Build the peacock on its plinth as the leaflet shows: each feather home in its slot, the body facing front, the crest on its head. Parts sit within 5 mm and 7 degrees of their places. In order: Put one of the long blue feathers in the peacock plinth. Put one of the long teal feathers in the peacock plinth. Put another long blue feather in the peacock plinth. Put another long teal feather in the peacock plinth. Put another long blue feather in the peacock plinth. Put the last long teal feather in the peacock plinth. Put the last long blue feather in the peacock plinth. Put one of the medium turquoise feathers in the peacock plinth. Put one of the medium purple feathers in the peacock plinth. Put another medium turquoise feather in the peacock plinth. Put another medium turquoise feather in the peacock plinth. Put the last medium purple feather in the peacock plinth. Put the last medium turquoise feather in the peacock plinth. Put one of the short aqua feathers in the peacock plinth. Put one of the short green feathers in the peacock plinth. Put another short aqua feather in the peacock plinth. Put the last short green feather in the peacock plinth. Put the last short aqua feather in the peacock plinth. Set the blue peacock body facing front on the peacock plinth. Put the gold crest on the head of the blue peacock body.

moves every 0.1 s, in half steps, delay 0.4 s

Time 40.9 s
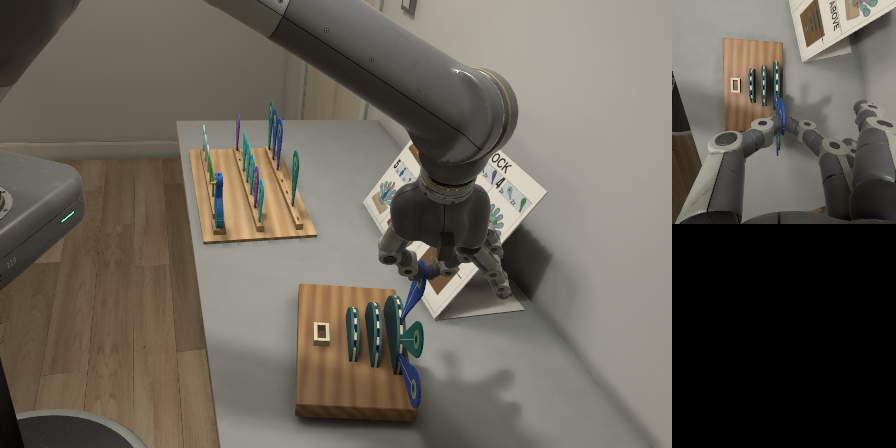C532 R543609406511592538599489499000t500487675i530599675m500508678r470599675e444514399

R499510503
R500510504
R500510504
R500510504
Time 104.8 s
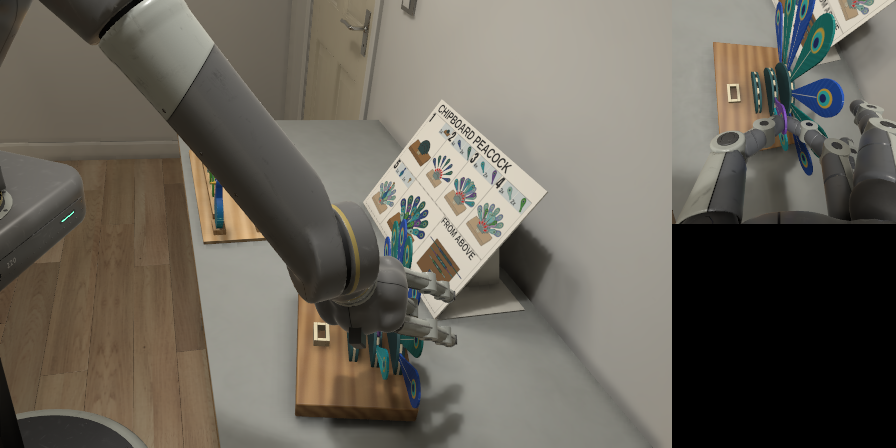C532 R531629403534576556594471482000t500489675i530595676m500510677r470594676e434513383

R505508506500506491500t500507497m500485493
R504510507499504494500
R503508505
R502504504501502497500
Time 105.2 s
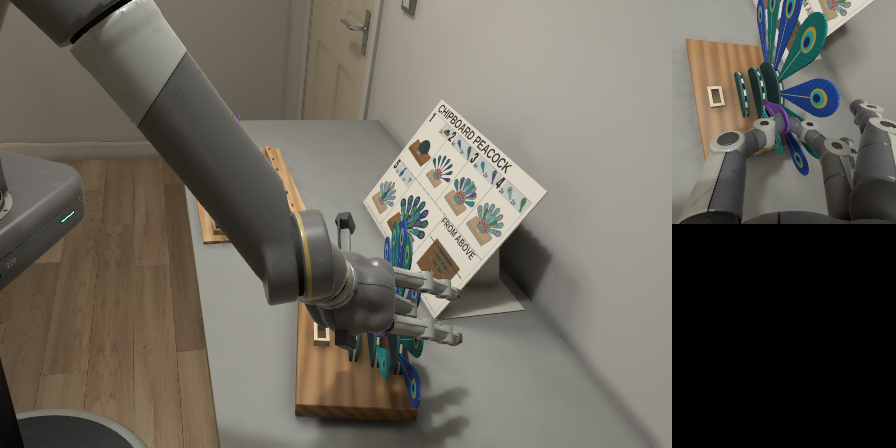C532 R533630403550569552587458473000t500489675i530595676m500511678r470594676e430512379

hold
hold
hold
hold
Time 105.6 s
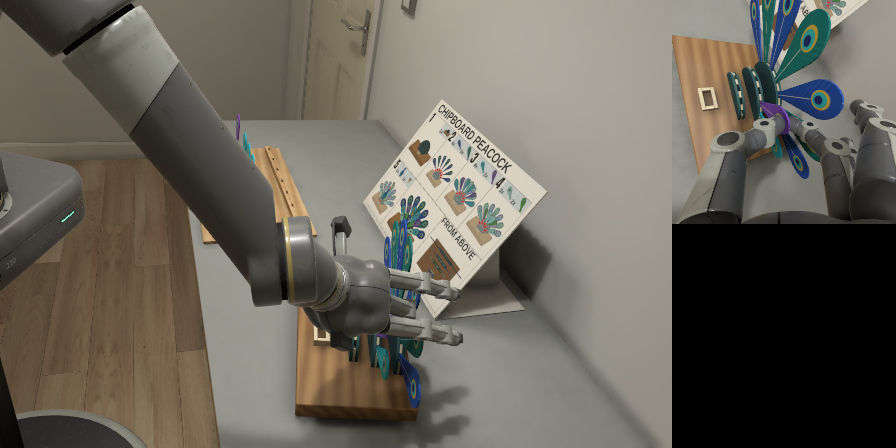C532 R534632405553568551585455471000t500489675i530595676m500512678r470594676e430513378

R500500500t500505498m500487494
R500500500500500500500t500502499m500494498
R498498501t500499500m500501500
R497500499t500498500m500502500
R497500499t500497500m500503499
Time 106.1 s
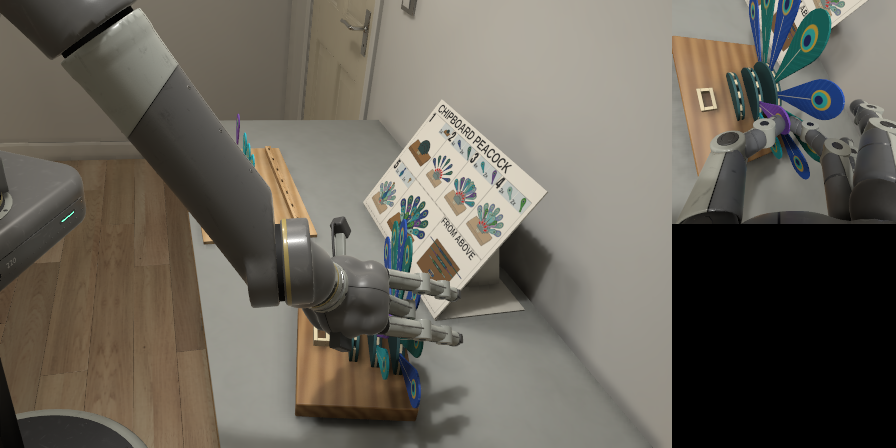C532 R533632405554567551584455470000t500490675i530595676m500512678r470594676e429513377

R499498498t500495500m500503499
R498488492
R495474487i500504498r500504498
R486458499498500501500t500497500i500515492r500516492
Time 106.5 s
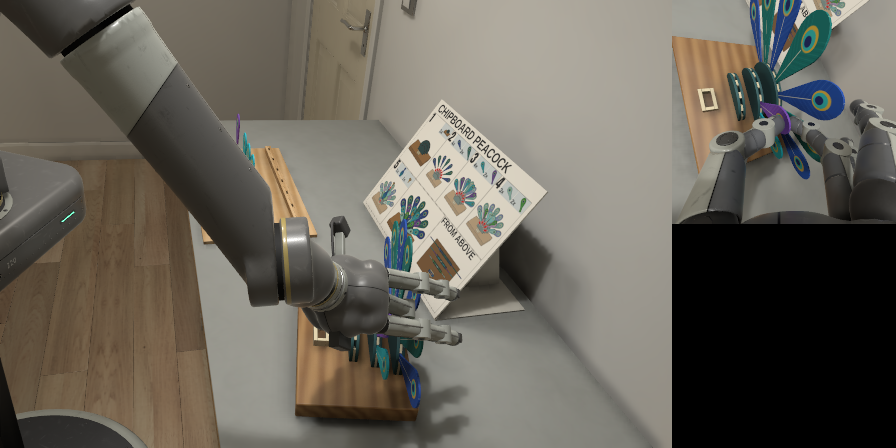C532 R533632405554567551584455470003t500488675i530595676m500515679r470594676e429513377

R475444522495498503500t500497501i500520489m500501500r500520489
R466438552493496504500t500497501i500520488r500519488
R460440575491494505500i500515489r500514490
R457448586490494507500i500510492r500511491
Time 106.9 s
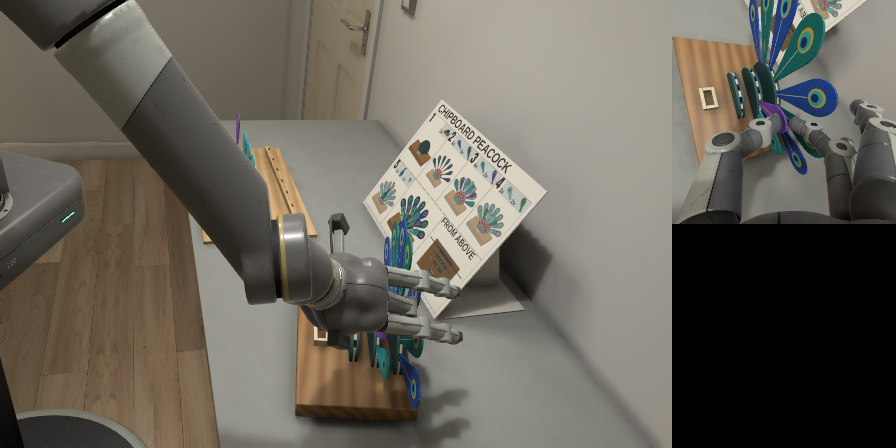C532 R532628403554567550584455470010t500484675i530596675m500517678r470596676e426509380

R457454590489494508500t500499500i500507494r500508494
R459462594488492507500t500499500
R458470597488490507500
R459476598487490509500i500501499r500501499
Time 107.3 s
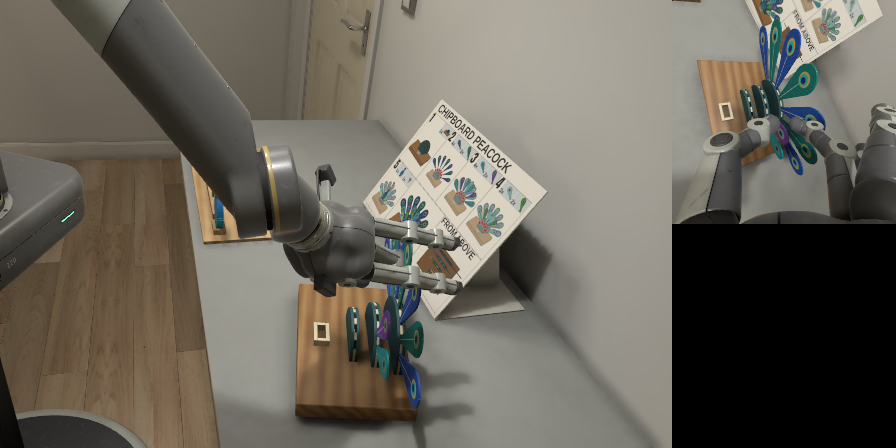C532 R524615415551572548586456475013t500481676i530619662m500518678r470618662e415498397

R458480601485492510500
R457486604484490508500
R457490604484490508500
R460494600484492508500
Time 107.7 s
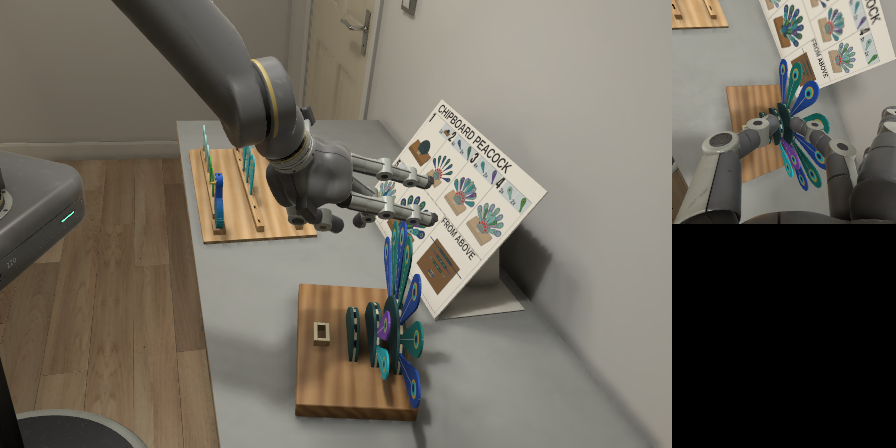C532 R515607436544579543590458484014t500481676i530624658m500518678r470624657e405492412

R461496602484490508500
R459502603485490510500
R458508601485492510500
R459510603484492508500
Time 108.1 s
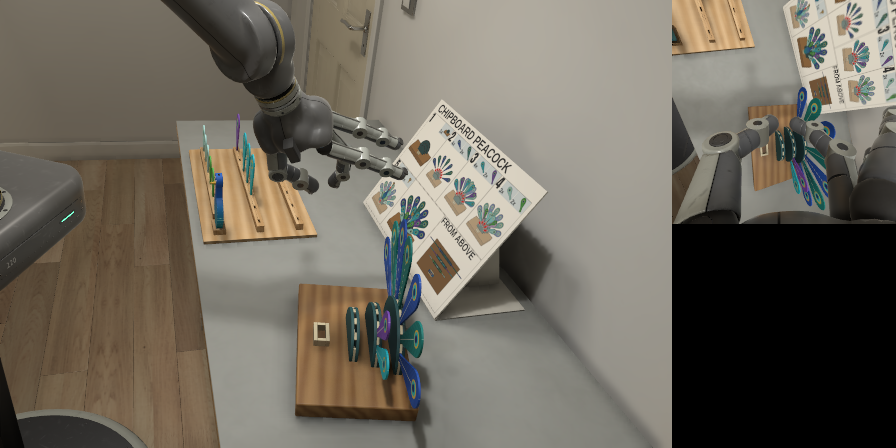C532 R505604459536586536593463495014t500480676i530624657m500518678r470625657e399490420

R458512601484490508500
R458518601484492508500
R460522600484492508500
R460526600486492507500
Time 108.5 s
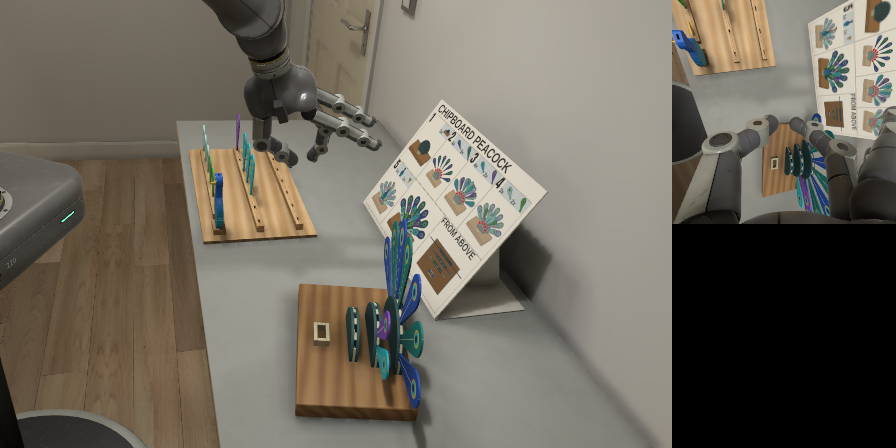C532 R496605482528592527595470506014t500480676i530624657m500518678r470625657e402491424

R461530597488492507500
R462536595488492507500
R462540595488492507500
R463546592489494506500
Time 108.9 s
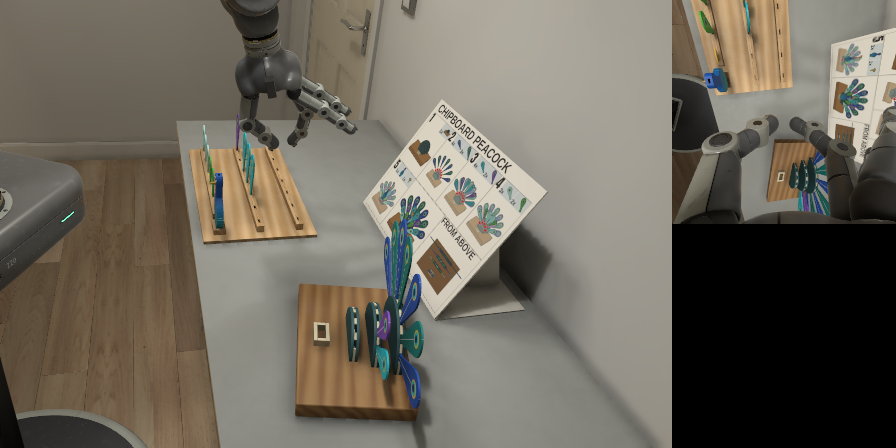C532 R487610504520596517596477515014t500480676i530624657m500518678r470625657e414495433

R464550587491494505500
R470550572495494503500
R477546555496496502500
R485538533
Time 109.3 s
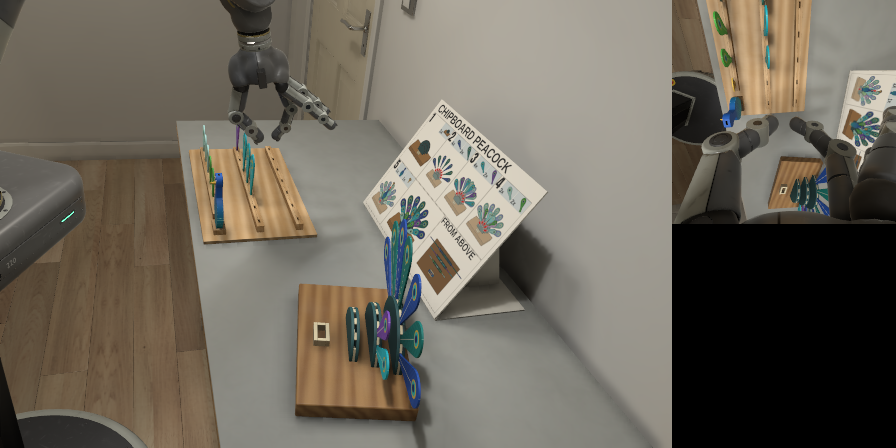C532 R478618525514599508596484523014t500480676i530624657m500518678r470625657e425503447

R493528517500500500500
R497514506
hold
hold
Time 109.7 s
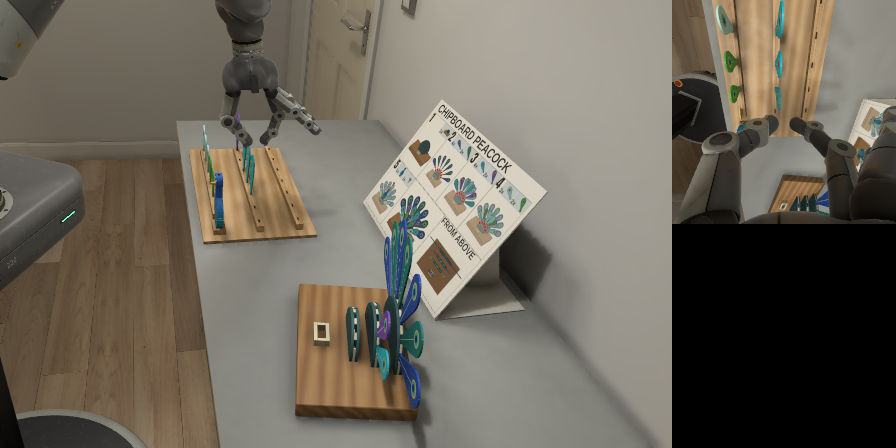C532 R472629540511599503596488527014t500480676i530624657m500518678r470625657e431511459

hold
R502514499e512508501
R503528501
R503532501499500503500
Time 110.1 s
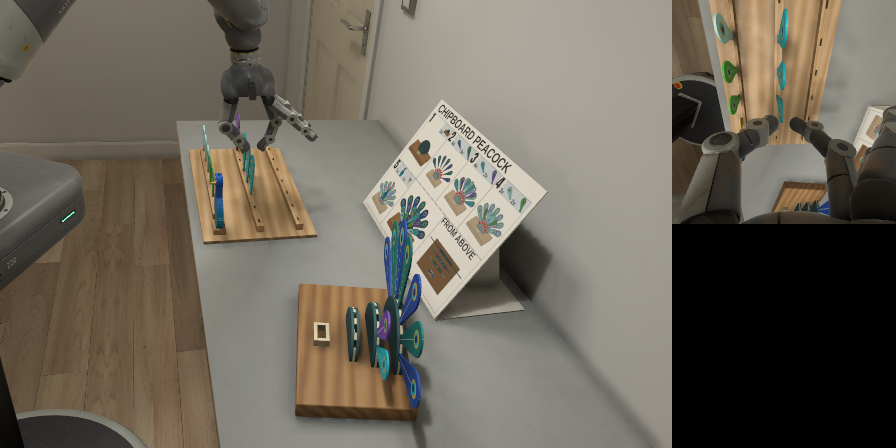C532 R471632541511599503596488526014t500480676i530624657m500518678r470625657e431512461

R502528499t500504500m500496500
R501518497t500505500m500495500
R499508498m500495500
R498504501t500505500m500495500
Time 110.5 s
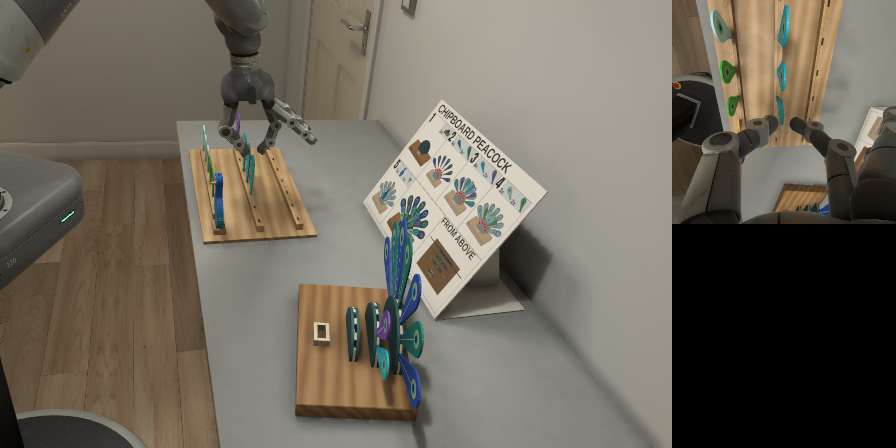C532 R472636541511599503596488526014t500480676i530624657m500518678r470625657e434515462

Rt500505500m500495500
Rt500505500m500495500
R499494498t500502500m500498500
R499482498t500503498i500499501m500494497r500499501
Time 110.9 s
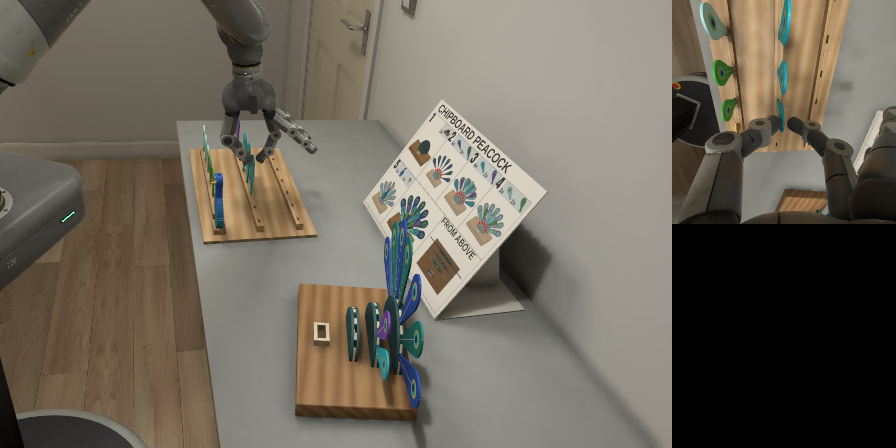C532 R472639541510599503596489527005t500485676i530624657m500513678r470625657e435516463

R501470497t500506497i500493506m500488494r500493506
R506464490t500509495m500485492
R512464476i500492506m500486493r500493506
R523468449502502499500t500509496i500492506m500486494r500492506
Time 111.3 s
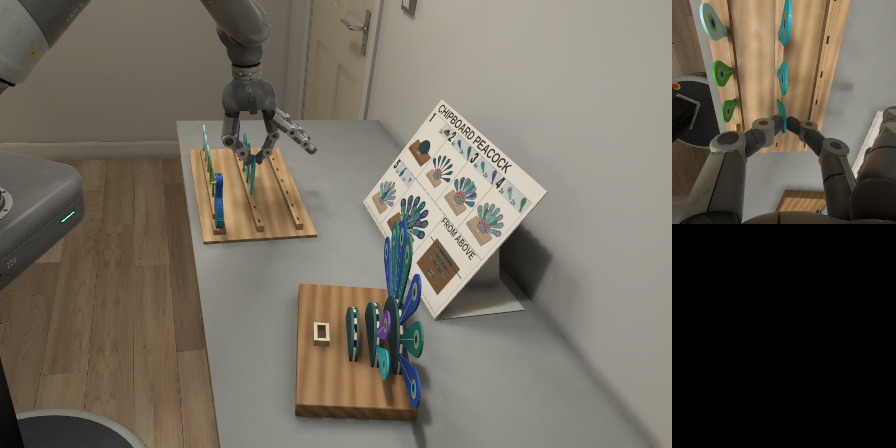C532 R472639541510599503596489527000t500487676i530624657m500511679r470625657e434515462

R533470426i500492506r500492506
R538472410504504498500i500492505r500492506
R542474408504506498500i500492505r500492505
R541474406504506498500i500492505r500492505
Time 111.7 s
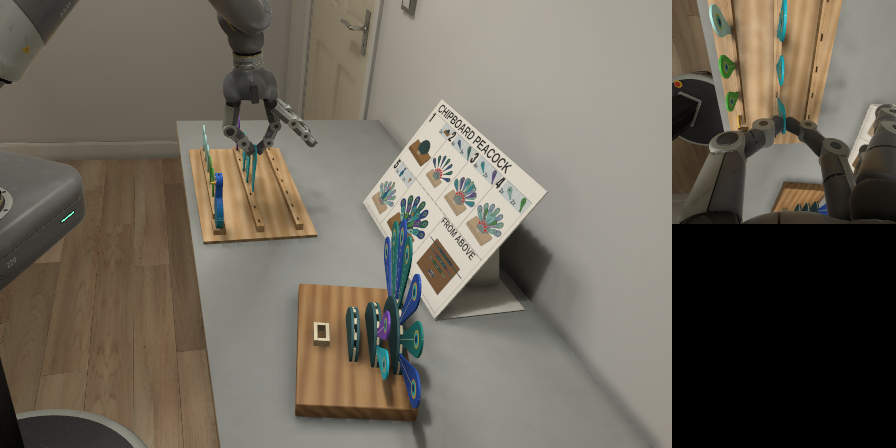C532 R474631537511599503596489526000t500488675i530617664m500509677r470618663e432510456

R541472406504506495500i500492505
R543472405504506495500i500492505r500494503
R543472405505506497500
R544474407505506497500r500495502
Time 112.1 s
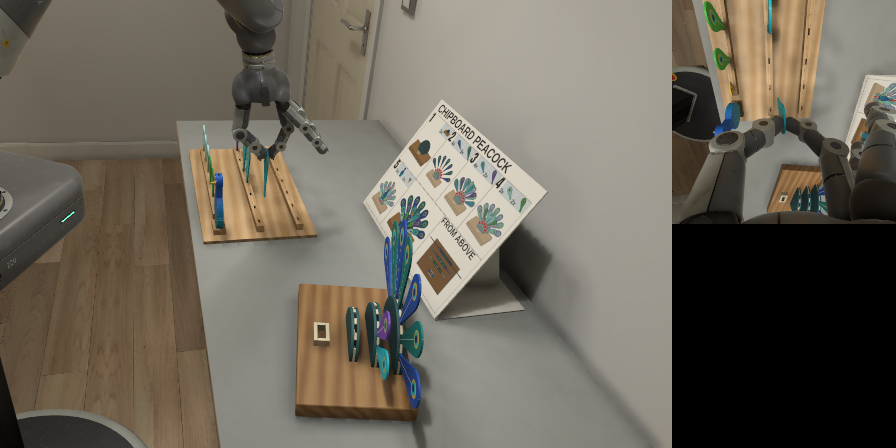C532 R482625518513599506596486523000t500488675i530607670m500509678r470608670e427503442

R542474408504506495500i500499500r500495502
R541474406504508495500
R543474405506508495500r500496502
R543476405507508496500i500498501
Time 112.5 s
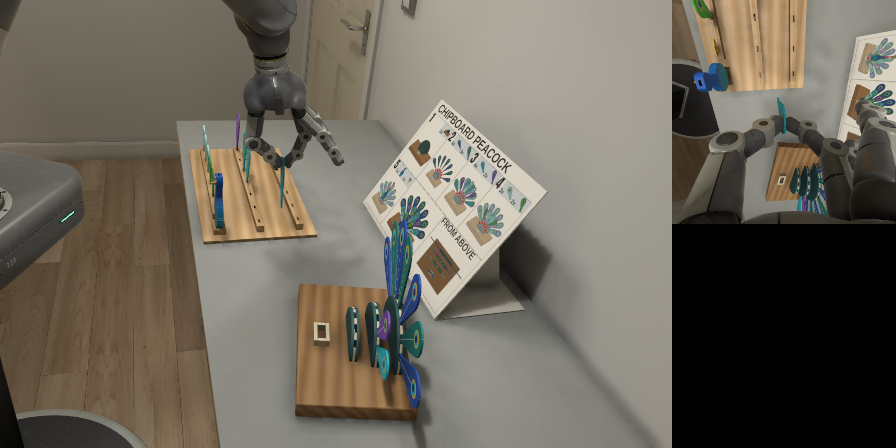C532 R492619497516598510597482518000t500488675i530599675m500509678r470601674e420497431

R543478405505508497500
R543480405504508495500
R543482405506506495500
R542486403506506495500
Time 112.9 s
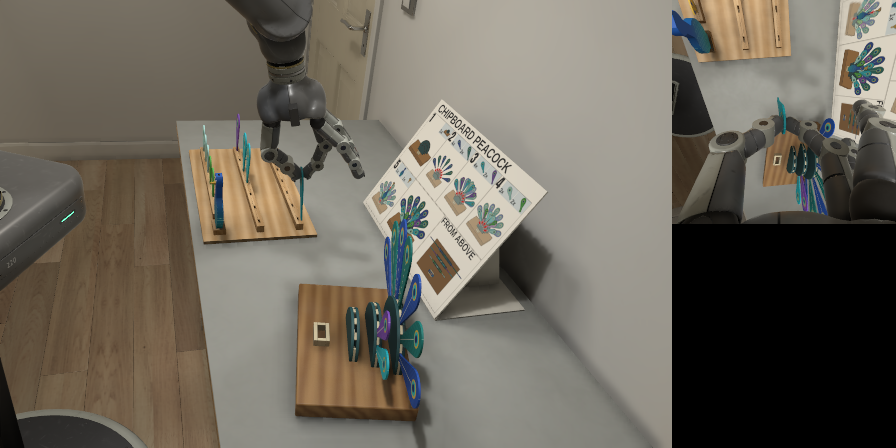C532 R501613476521597513597478512000t500488675i530598675m500509678r470596676e414494423

R544490402504506495500
R545494404505506497500
R545500404505506497500e521510458
R545510404504506495500
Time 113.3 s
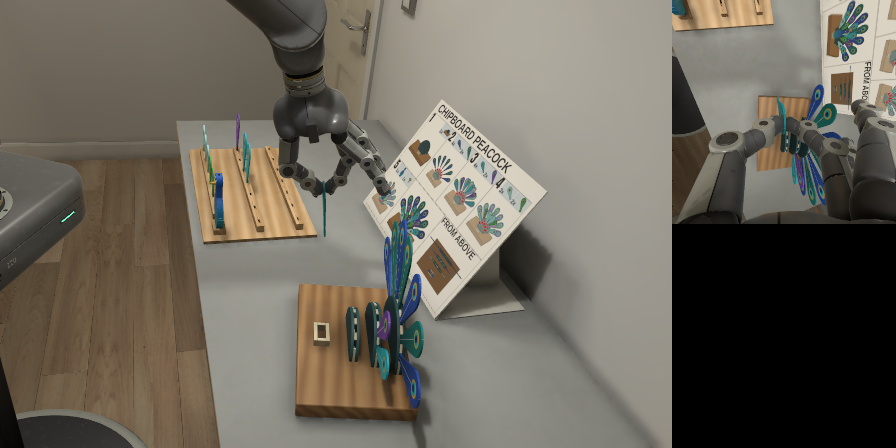C532 R511609455525595517596474505000t500488675i530596676m500509678r470595676e412494417

R541518411504506495500
R536526427
R529532444501502497500
R520530465
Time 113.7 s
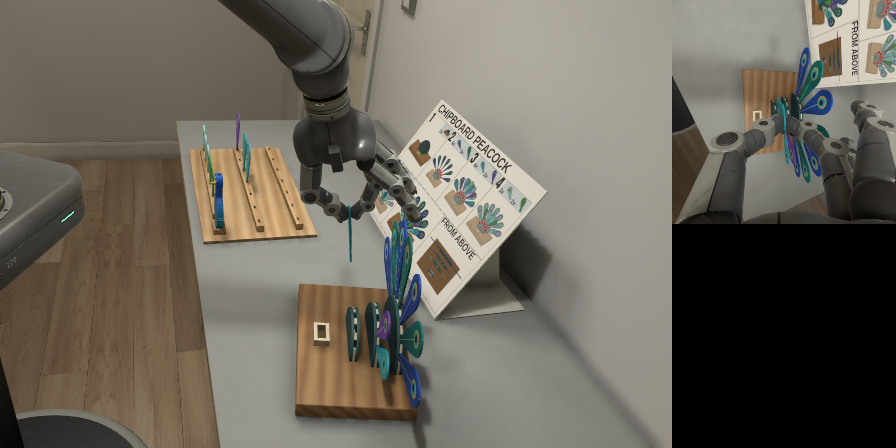C532 R521608433528594519596472500000t500488675i530596676m500509678r470595676e416496408

R511524483
R504514495
R502504499
hold
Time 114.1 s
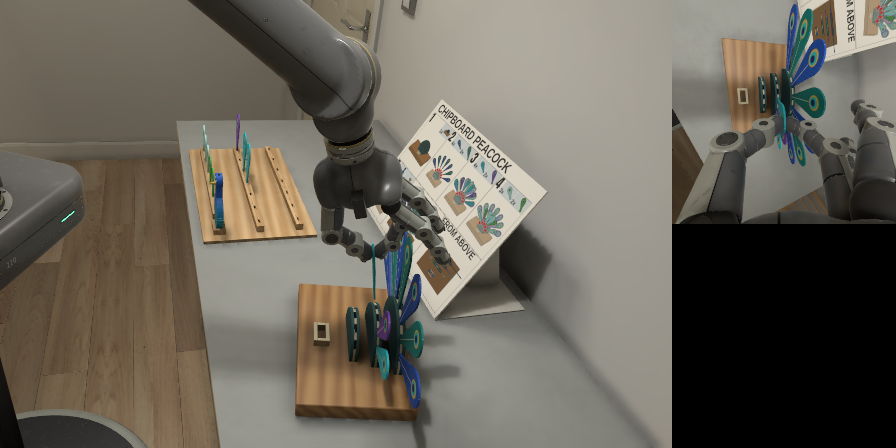C532 R528614418530593521595470497000t500488675i530596676m500509678r470595676e423500401

hold
hold
R498504501502502499500
R497508504
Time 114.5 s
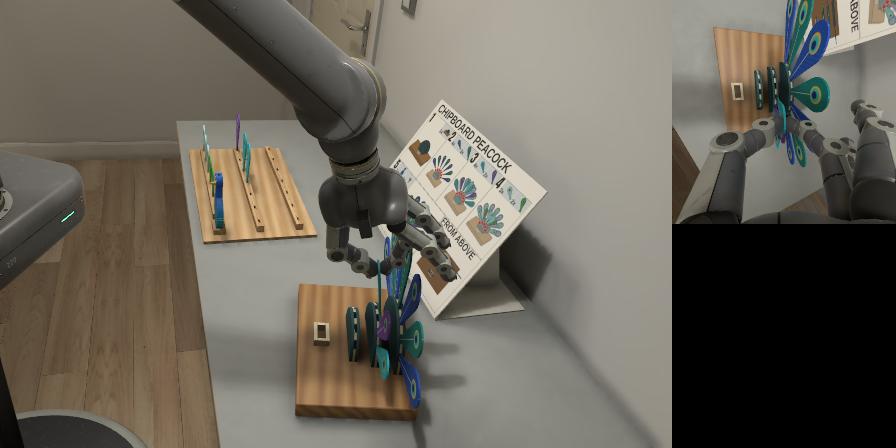C532 R529617417530593521595470497000t500488675i530596676m500509678r470595676e424501400

R497510504
R497510504
R499512503
R499512503
R499510503
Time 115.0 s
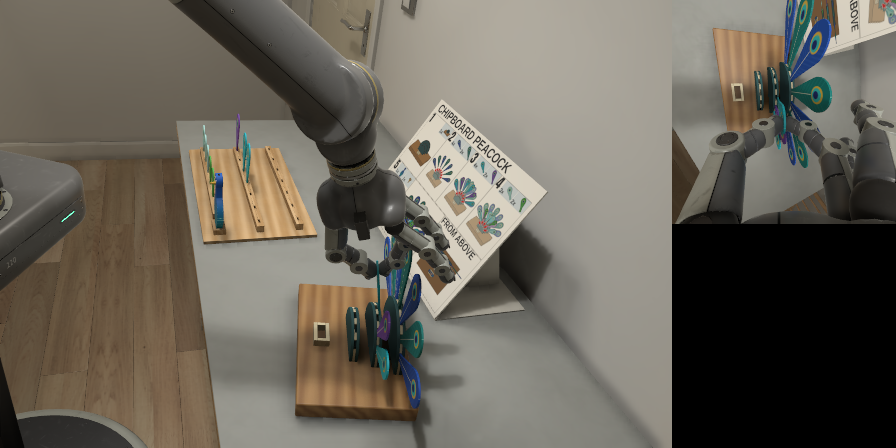C532 R529618417531593521595469496000t500488675i530596676m500509678r470595676e424501400

R499508503
R501506502499500498500
R504504500499502494500
R507502501501502488500
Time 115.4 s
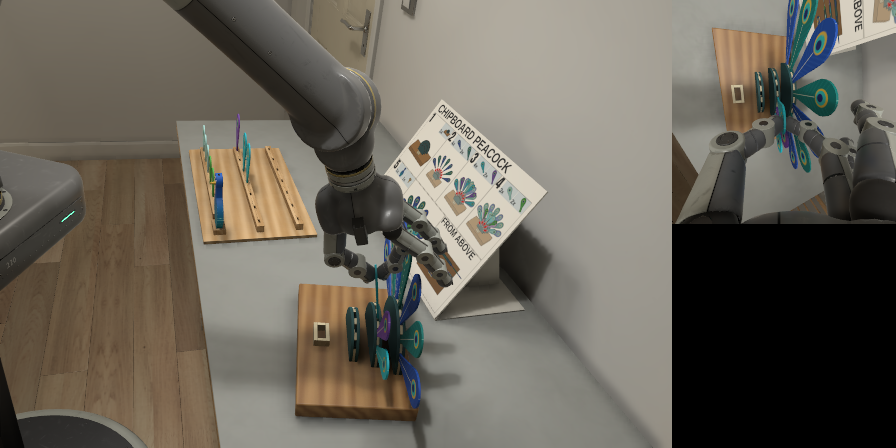C532 R529620418531593521595469496000t500488675i530596676m500509678r470595676e425501400

R507502501501504484500
R507504501500504479500
R508506503501504477500
R507508501501506477500
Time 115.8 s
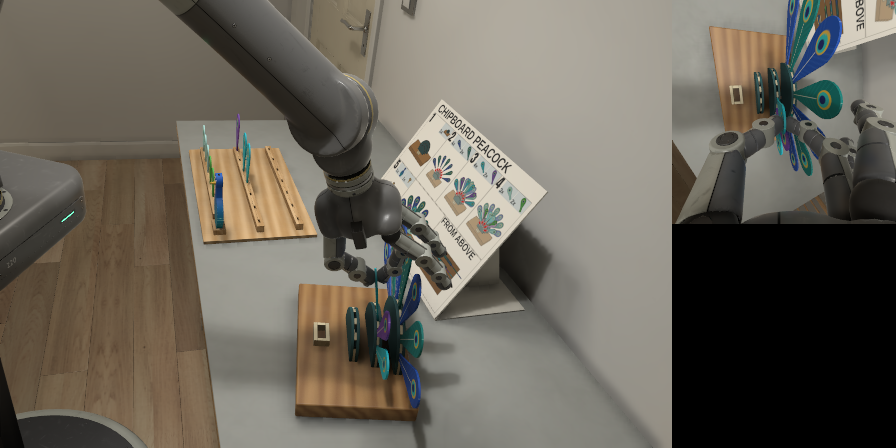C532 R530622419534592520594466495000t500488675i530596676m500509678r470595676e425501399

R505508502501504484500
R505508502501502488500
R505508502
R503510501502502495500
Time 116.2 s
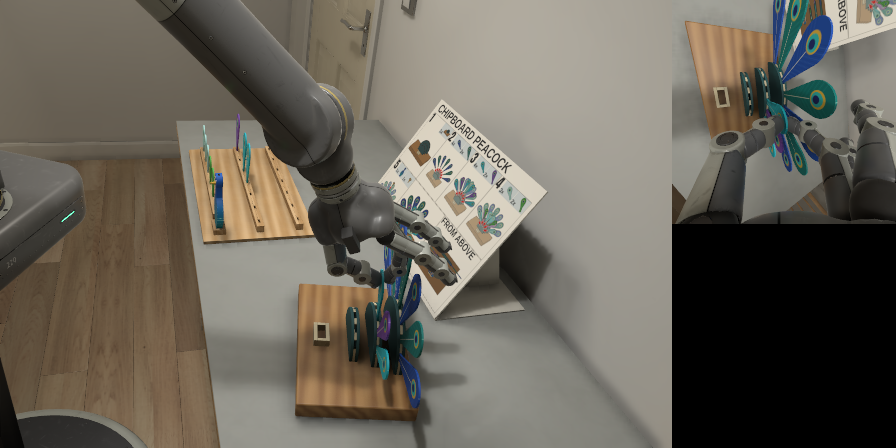C532 R532623419548585520587452492000t500489675i530596676m500510678r470595676e422501397

R504508503
hold
R501500502499500498500
hold
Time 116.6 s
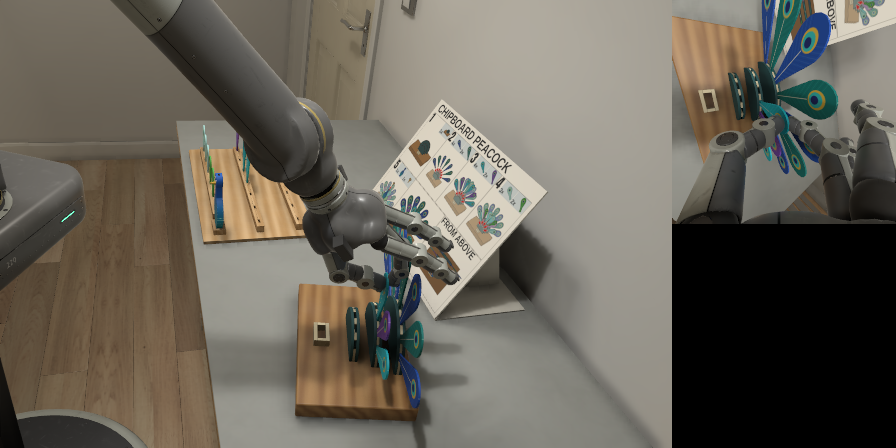C532 R533624419555581519584446491000t500489675i530596676m500511679r470595676e423502395

hold
Rt500506498i500499500m500486493
R499502498t500503499m500494497
R497502499t500499500i500501500m500501500
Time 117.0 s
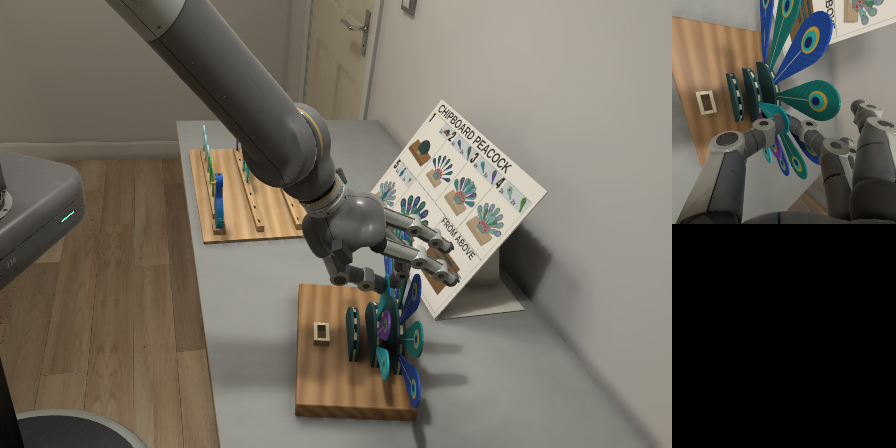C532 R533625419556581519583445490000t500489675i530596676m500511679r470595676e423502395

Rt500498500i500501500m500501500
R498500501t500496500m500502500
R497498499t500495500m500503499
R498486496t500493501i500511494m500504499r500512494
R496472497t500495501i500516491m500503499r500517491
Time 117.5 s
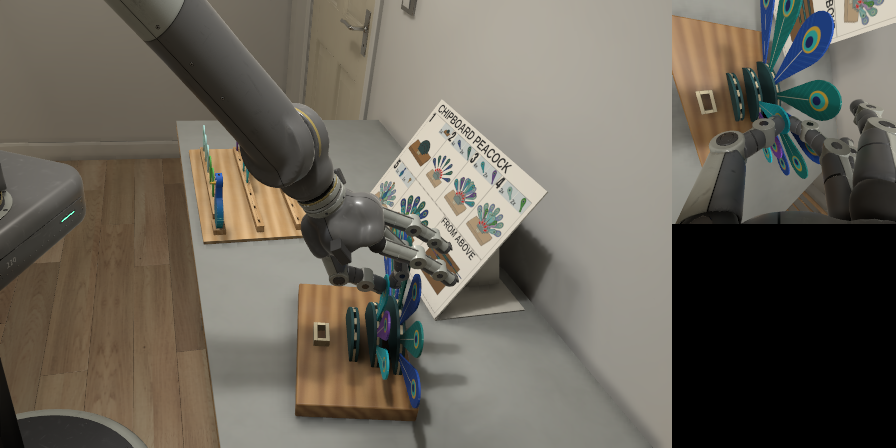C532 R533625419556581519583445490001t500489675i530596676m500513679r470595676e423502394

R484464513499498503500t500497501i500516490m500501500r500517490
R470462534t500498501i500514490m500501500r500516489
R462464561497498504500i500512491r500514490
R456470580497496506500i500511491r500511491
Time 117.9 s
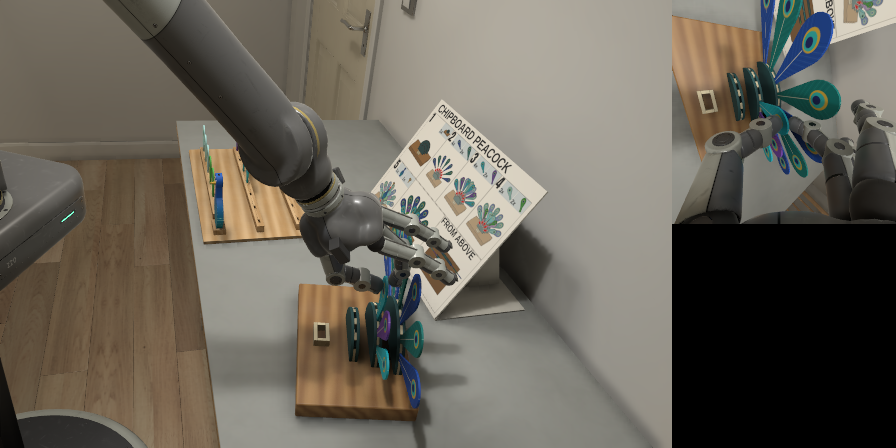C532 R532623419556580519583444490010t500483675i530601674m500516678r470600674e420500395

R454478589495494507500i500507494r500507494
R455484591495494507500i500503497
R456490593496496509500i500505496
R456492593494494510500
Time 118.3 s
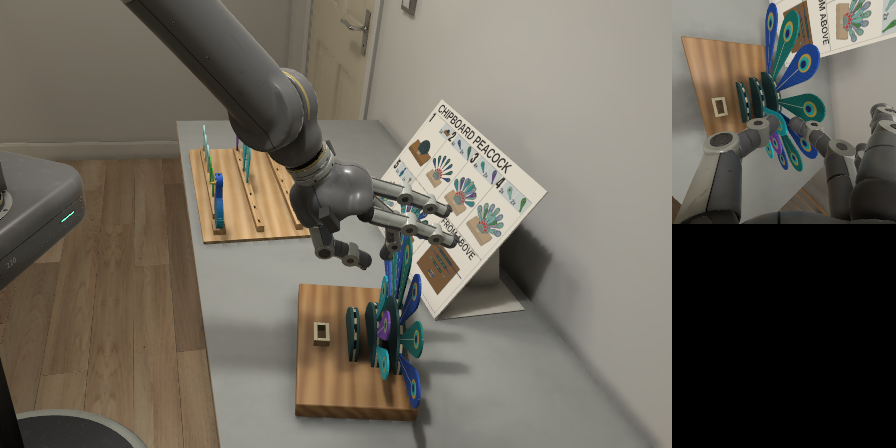C532 R525615429554582519584446492013t500481676i530619662m500518678r470620661e412494407

R457496595494494510500i500504496
R457498595494494510500i500501499
R457502595494492510500
R457504595492492511500
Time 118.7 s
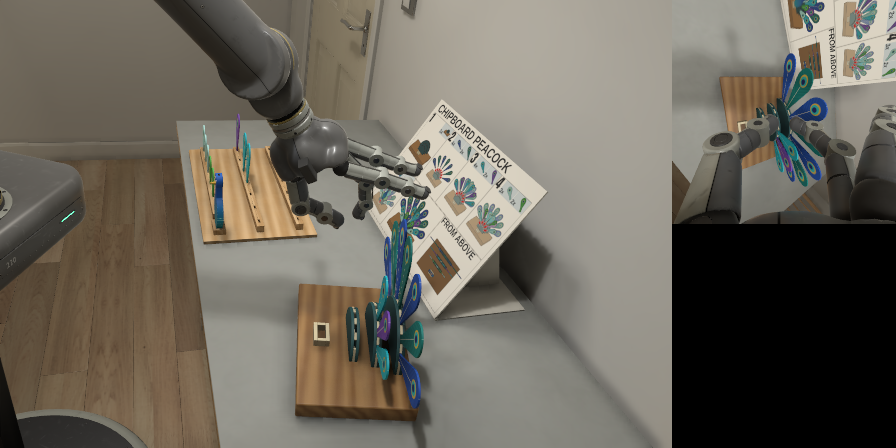C532 R515612449549586518587451497014t500481676i530623659m500518678r470624657e406492419

R458504597493492513500
R458506597495494512500
R457508595494494510500
R459510594494492510500
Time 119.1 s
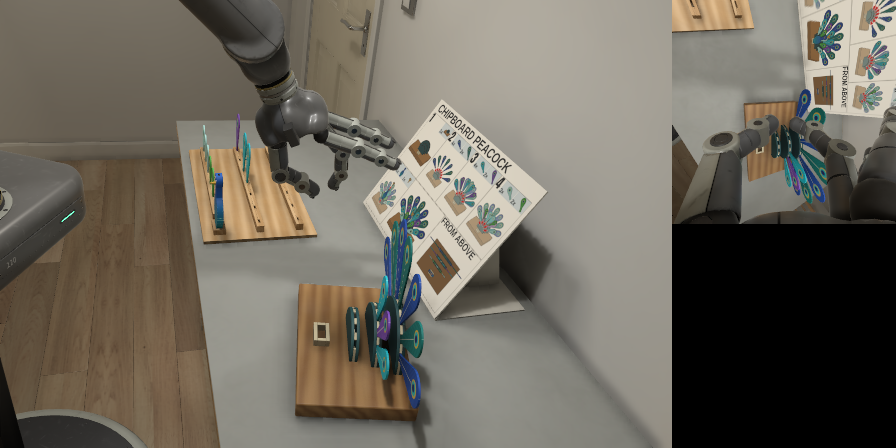C532 R505612470541590515591458504014t500481676i530625656m500518678r470624657e406492425

R459510594495492512500
R459512594495492512500
R457514595494492510500
R457516595494494510500
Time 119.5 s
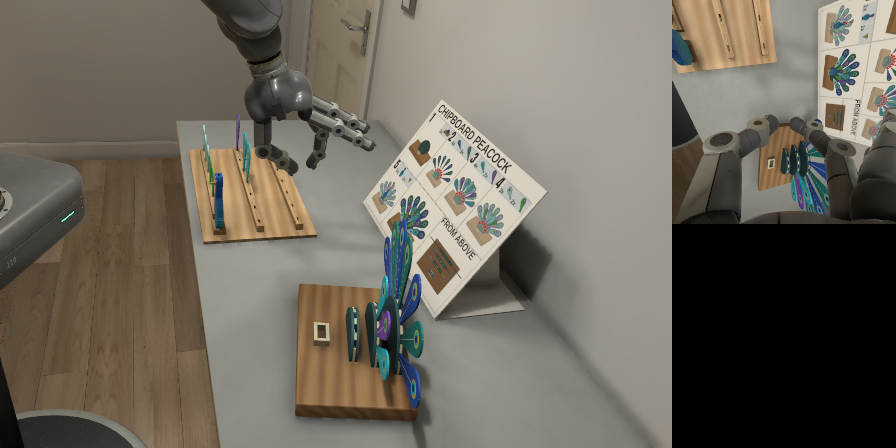C532 R496614491533594512593466511014t500481676i530625657m500518678r470624657e411494432

R459516594494494510500
R459518594496494509500
R459522594496494509500e537536553
R458524592495494507500e534540557
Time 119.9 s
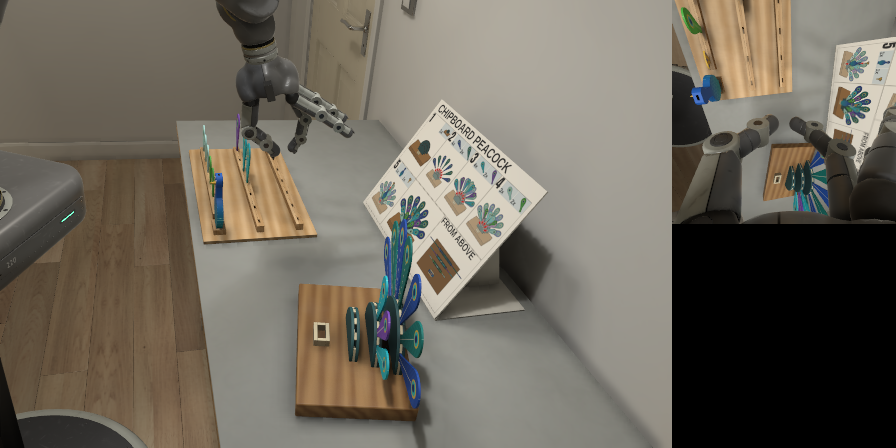C532 R486617512524597509595475518014t500481676i530625657m500518678r470624657e419498441

R461526588497494506500
R461528586498496505500
R468530573498496505500
R473530557
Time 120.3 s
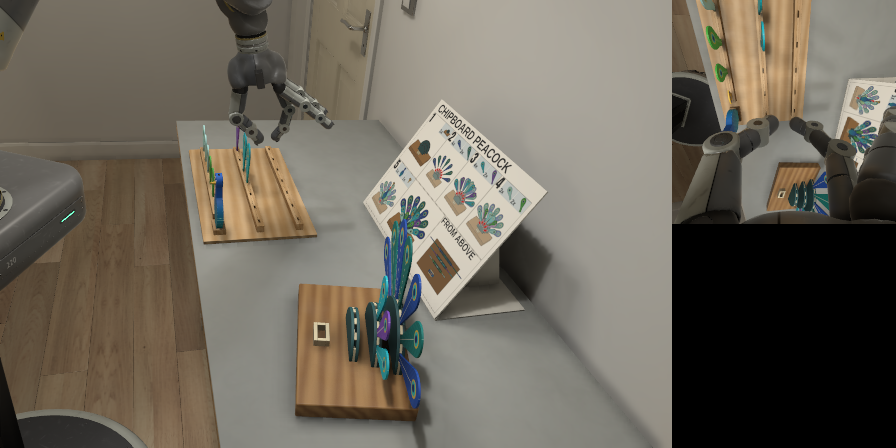C532 R477621533517598505596483523014t500481676i530625657m500518678r470624657e427506454

R483526536501498502500
R491520521
R497512508
hold
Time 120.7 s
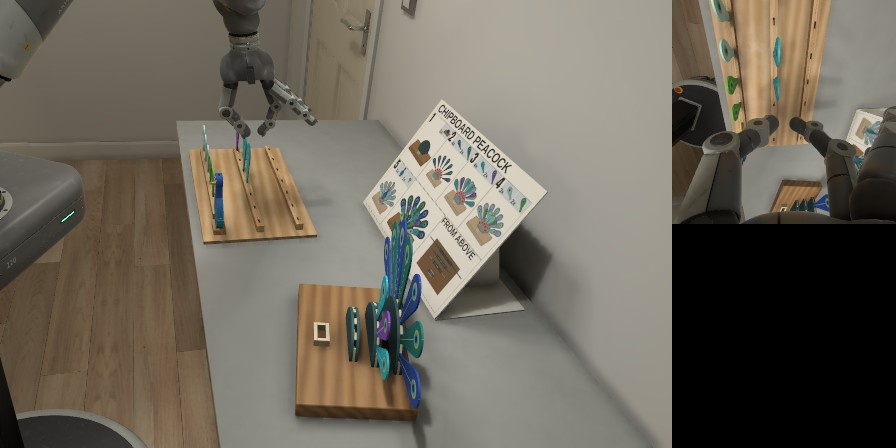C532 R469628551512599503596488526014t500481676i530625657m500518678r470624657e431515467

R499500498
hold
R500502500
R502514499498500501500
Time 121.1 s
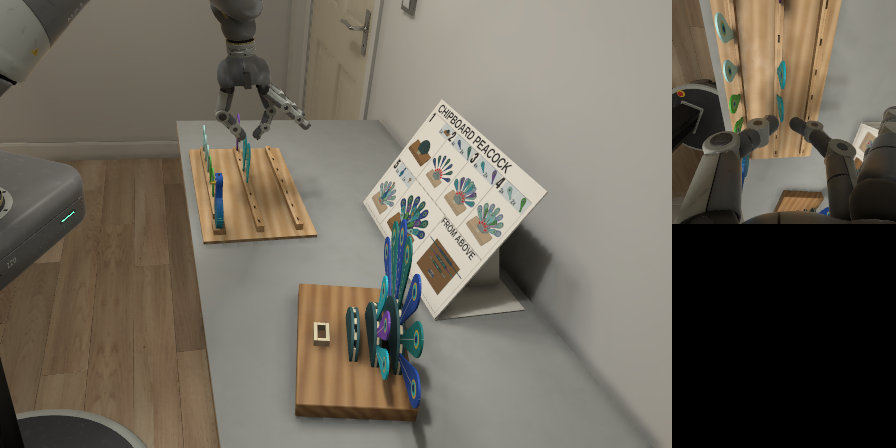C532 R467632555512599503596488527014t500481676i530625657m500518678r470624657e431518469

R503528501
R503534501499500503500
R500530500t500505500m500495500
R499518498m500494500
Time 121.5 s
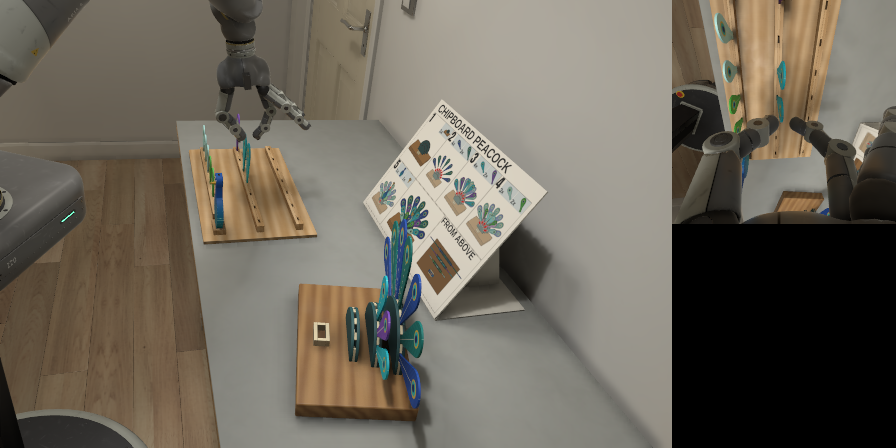C532 R467632555512599504596488527014t500481676i530625657m500518678r470624657e431518469

R500508500t500505500
R500502500t500505500m500494500
R500502500t500505500m500494500
R500500500t500505500
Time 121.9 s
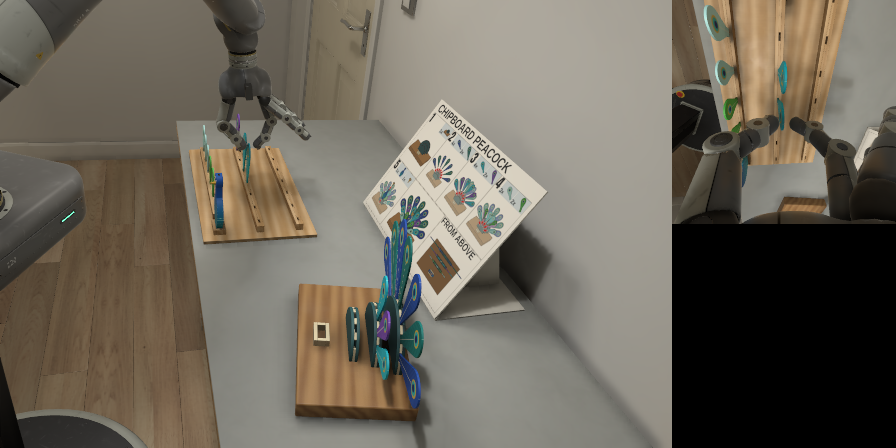C532 R468639555510599503596490527010t500482676i530625657m500516679r470624657e434521472

R500496500t500503498i500498501m500494497r500499501
R499482498t500506497i500494505m500489494r500493506
R501468497t500509495i500493506m500484491
R506460486i500492506m500486493r500492506
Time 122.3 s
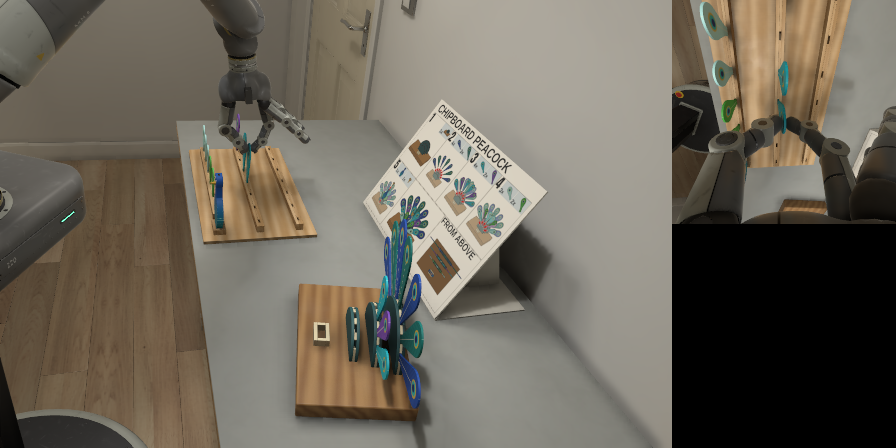C532 R468640555510599503596489527000t500487676i530625657m500511679r470624657e434521472

R514462470497500499500t500510496i500492506m500485493r500492506
R527466443497502499500t500509496i500492506r500492506
R538472421498504496500i500492505r500492505
R545476409497504495500i500492505r500492505
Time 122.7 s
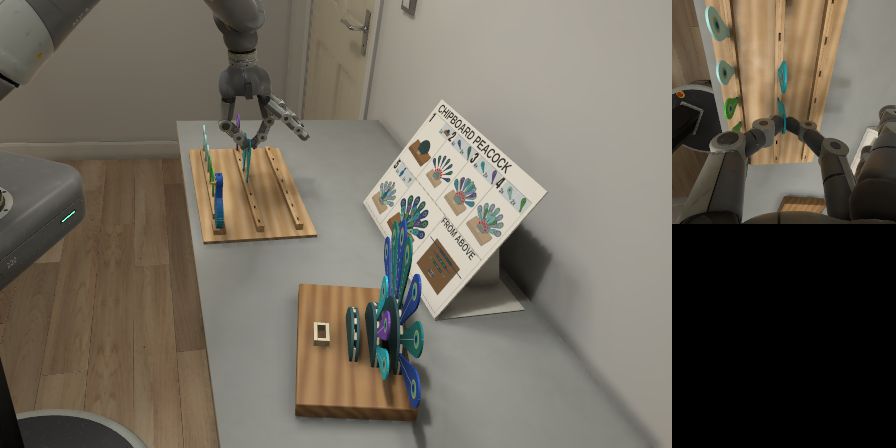C532 R468635555510599503596489527000t500488676i530619661m500509678r470619662e432519470

R545480404495504496500i500492505r500492505
R546482403495506496500i500492505r500492505
R547484405495506496500i500492505r500492505
R547484405495506494500i500493504r500494503
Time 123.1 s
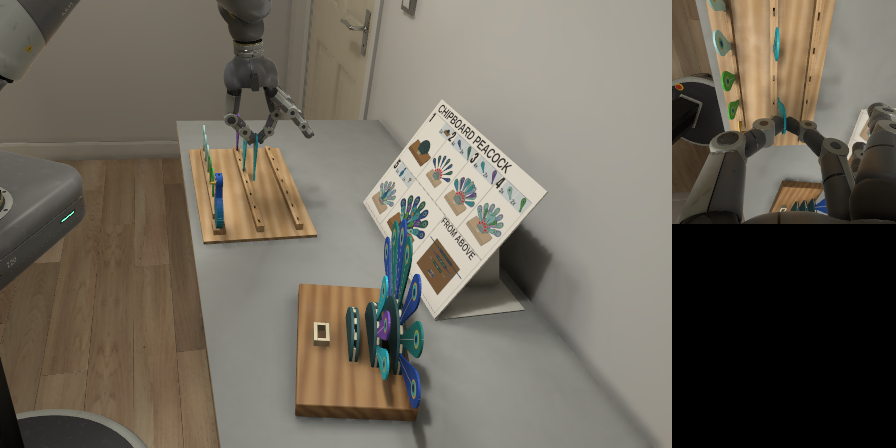C532 R474628541513599501596487525000t500488675i530609668m500509678r470609669e430511459

R547484405493506495500
R547484405493506495500
R549486404494506492500r500498501
R550486406494506492500
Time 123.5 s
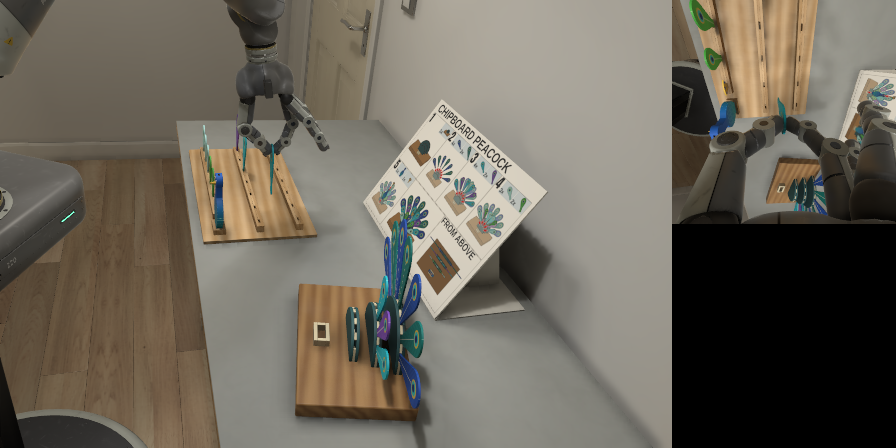C532 R485624519516599498596484522000t500488675i530600674m500509678r470600674e427504448

R548486407495506494500
R550486406495508494500
R550486406494508492500
R550486406494506492500
